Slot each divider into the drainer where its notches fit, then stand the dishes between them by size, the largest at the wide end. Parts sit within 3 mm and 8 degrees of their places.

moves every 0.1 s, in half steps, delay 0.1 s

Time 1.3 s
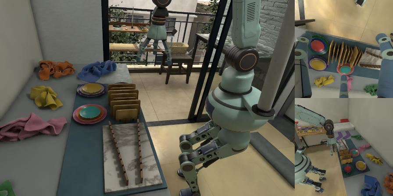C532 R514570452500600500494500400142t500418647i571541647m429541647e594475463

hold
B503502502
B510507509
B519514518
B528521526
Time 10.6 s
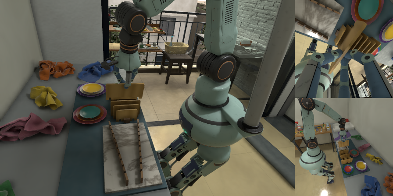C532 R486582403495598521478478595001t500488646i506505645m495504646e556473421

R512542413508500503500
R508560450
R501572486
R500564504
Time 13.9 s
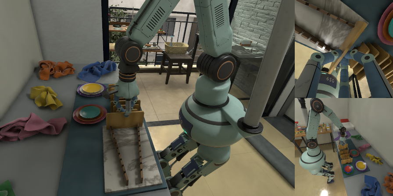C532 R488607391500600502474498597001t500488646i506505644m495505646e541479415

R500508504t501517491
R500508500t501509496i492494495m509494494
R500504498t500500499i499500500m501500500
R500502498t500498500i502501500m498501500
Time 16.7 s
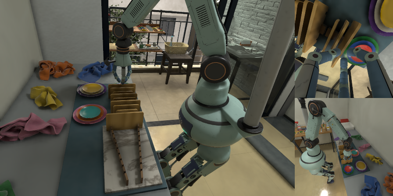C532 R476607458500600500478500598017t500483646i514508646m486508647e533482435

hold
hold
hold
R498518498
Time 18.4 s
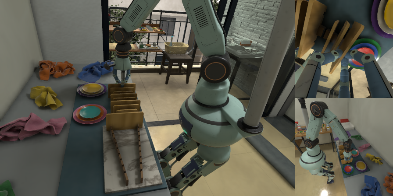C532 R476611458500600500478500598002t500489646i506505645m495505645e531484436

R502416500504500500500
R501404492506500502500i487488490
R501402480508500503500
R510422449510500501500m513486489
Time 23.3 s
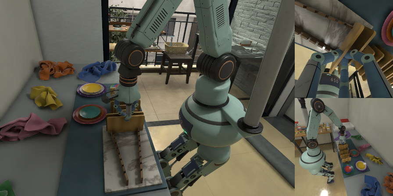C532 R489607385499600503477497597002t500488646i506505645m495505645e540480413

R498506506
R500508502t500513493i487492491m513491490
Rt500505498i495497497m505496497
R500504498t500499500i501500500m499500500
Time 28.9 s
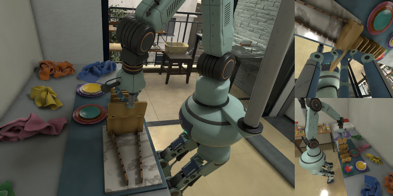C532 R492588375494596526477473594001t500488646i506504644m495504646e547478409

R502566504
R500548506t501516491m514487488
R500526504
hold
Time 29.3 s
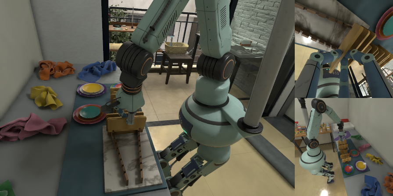C532 R492601374494596527477473593001t500488646i506504644m495504646e540482403

hold
hold
R500502500500498500500
R500506502502498500500
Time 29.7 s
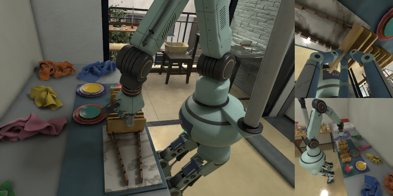C532 R492602374494596526477473594001t500487646i506504644m495504645e540482403

R500510502504498500500
R500510502
R500510502
R500510504t501516491m513487489
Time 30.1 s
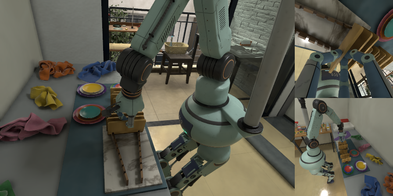C532 R492604374494596528476471593001t500487646i506504644m495504645e539483402

R500510504
R500510504
R500510502
R500506498
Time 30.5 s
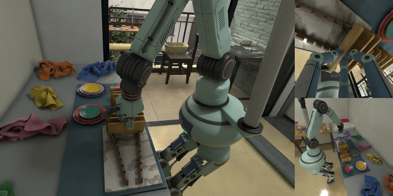C532 R491607375494596528476471593001t500487646i506504644m495504646e538484401

R500502494
R503502492
R502502498496500498500
R500500506490500497500t501516491m518489487
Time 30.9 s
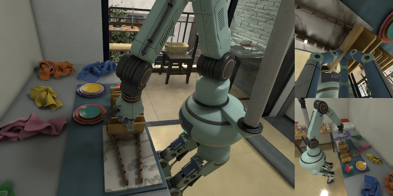C532 R492608374494596528476471593001t500487646i506504644m495504646e537484401

R497500512486500497500t501516491
R497500512484500497500t501516491
R497500512484500497500t501516491
R497502512484500497500t501516491
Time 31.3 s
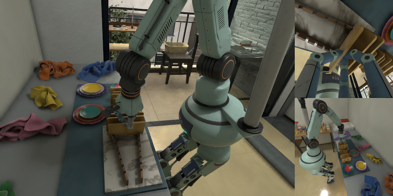C532 R491608376496598519475480595001t500487646i506504644m495504645e538483404

R497502512484500497500t501516491
R499502512484500497500t501516491
R499502512484500497500t501516491
R497504512484500497500t501516491
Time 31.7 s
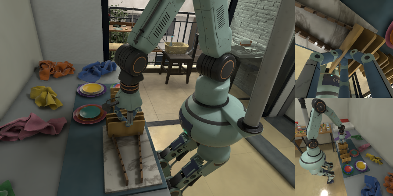C532 R491608378498600508475492597001t500487646i506504644m495504645e539481409

R497506512486500497500t501516491
R498506506490500497500t501516491
R500508502t501513493i487492492m514491490
R502508500t500505498i495497497m506496497
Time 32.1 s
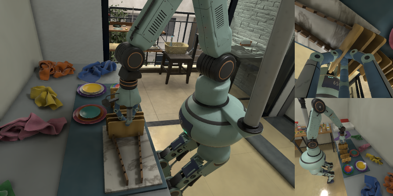C532 R490609380501600497475503597001t500487646i506504644m495504645e539481411

R500504498t500499500i501500500m499500500
R500500498t500498500i502501500m498501500
hold
hold
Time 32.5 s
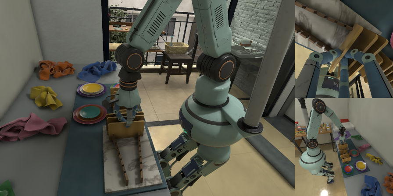C532 R490610380501600497475503597006t500485646i508505645m494505646e538481411

hold
R500476500t500498500i501501500m498501500
R500452506t500498499
R495450536
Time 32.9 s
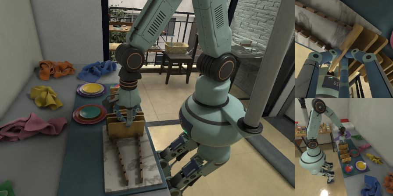C532 R490608380501600497475503597008t500484646i509506645m493506646e540480412

R489464569502502500500t500501500i503501501m495502500
R485478593t500501501i504501501m495502500
R484492603i504501501m495502501
R484498607502502500500i503501501
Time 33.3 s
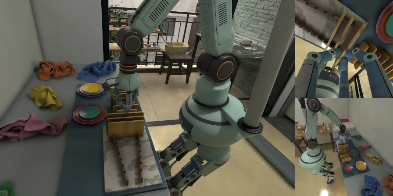C532 R489600390500600497476503597012t500483646i510507645m490507646e546477418

R484500607504502500500
R484502609
R484504609504502500500
R484508607
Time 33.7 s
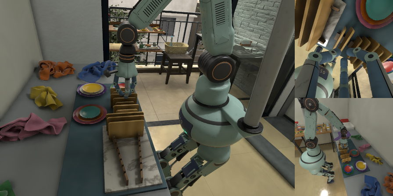C532 R485600417500600498477502597016t500484646i514508646m486508647e547476423

R485518599
R491538564
R496552524
R500538502
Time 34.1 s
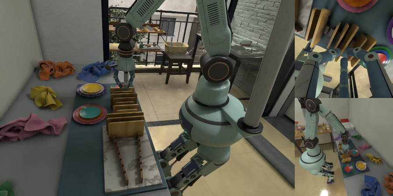C532 R482603435500600499478501597016t500484646i514508646m486508647e541478428

hold
hold
hold
hold
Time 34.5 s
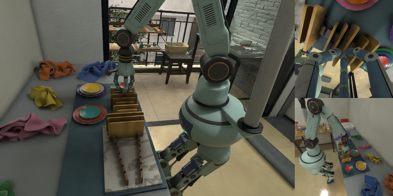C532 R482609437500600500478500597016t500484646i514508646m486508647e537480428

hold
hold
hold
hold
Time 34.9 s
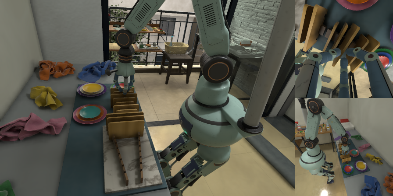C532 R482609436500600500478500597016t500484646i514508646m486508647e537480428

hold
R498516500
R498532500t500505500i496498500m504497500
R498526500502500500500
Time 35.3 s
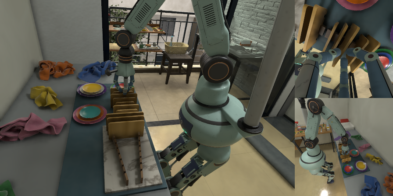C532 R481610436500600500478500597016t500484646i514508646m486508647e536480428

R500512500t500505500i496498500m505497500
R500504500t500499500i500499500m505497500
Rt500499500i501500500m505496500
Rm505496499
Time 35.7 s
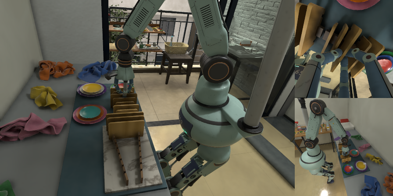C532 R481614436500600500478500597009t500487647i511507647m490507647e534482428

Rt500505498i496497498m505496497
Rt500511495i488493494m511492492
Rt500517491i481489488m517489486
R500498500t500517491i483489488m518488486
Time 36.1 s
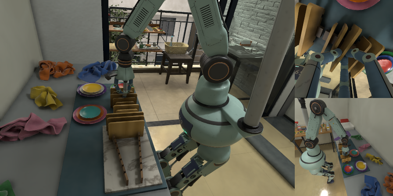C532 R481614437500600500478500597006t500487647i510506646m494505647e534482428

R500482500t500517491i483490488m517488487
R500462500
R500438500
R500418498504500500500
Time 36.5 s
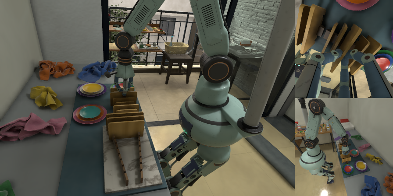C532 R481611436500600500478500597002t500488646i507505645m496505646e537480428

R503410486508500501500
R506412466510500503500
R511438437510500503500
R515466411510500501500
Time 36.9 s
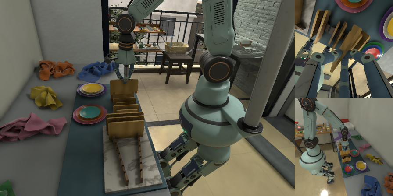C532 R482591433498600505478495597001t500488646i507505645m496505646e551474425

R516486397510498501500
R516496395510498501500
R516500395508500501500
R516502393508500503500
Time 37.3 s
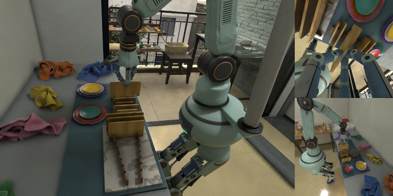C532 R485586412497599514477486596001t500488646i507505645m496505646e556473423

R516502393508500503500
R518502393506500500500
R518502393508500501500m516488488
R516504397508500501500
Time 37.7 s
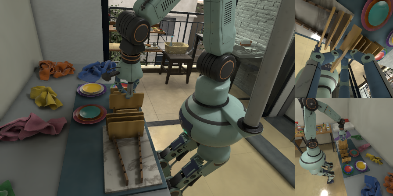C532 R489586392495598520477479595001t500488646i507505645m496505646e551475417

R515514407506498500500
R512528425504498500500
R507550458502500500500
R501568490
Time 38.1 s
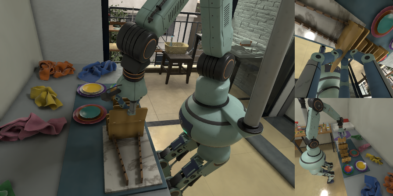C532 R493589369494596527477473593002t500488646i506505645m495505646e545479406

R500564504
R500544506
R500524504
hold
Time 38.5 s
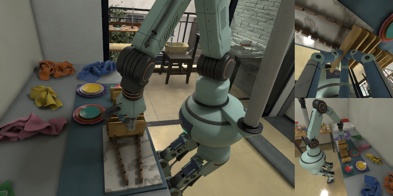C532 R493601368494596527477473593002t500488646i506505645m495505646e539483400

R500500500
Rm515487488
hold
R502504500500502502500
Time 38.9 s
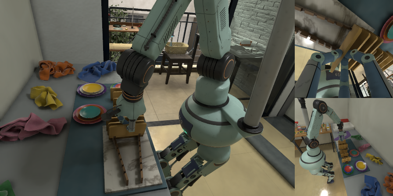C532 R493603368494596526477473593002t500488646i506505645m495505646e539484400

R502510502m517488486
R500512502
R500510502500502500500
R500510504
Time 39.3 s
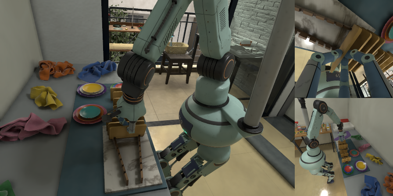C532 R493605368494596526478473594001t500488646i506505645m495505646e539484399

R500510504
R500510504
R500510502
R500506498
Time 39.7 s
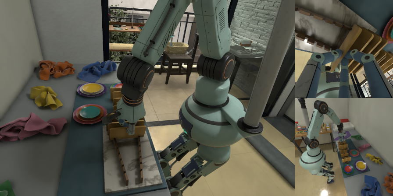C532 R493607369494596527479473594001t500488646i506505645m495505646e537485399

R500502496
R500502494
R502502494
R500502500494500500500m517488487
